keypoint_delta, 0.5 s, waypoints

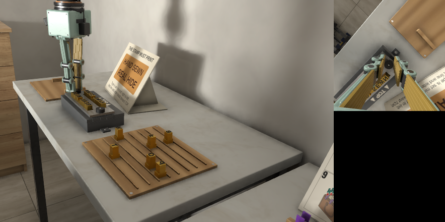R -297 301 973, 0 100 0, 33 0 95, 25. Camera 369, 2 36 93, 100 -6 0

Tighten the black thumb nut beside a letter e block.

R504500504498500531502500469
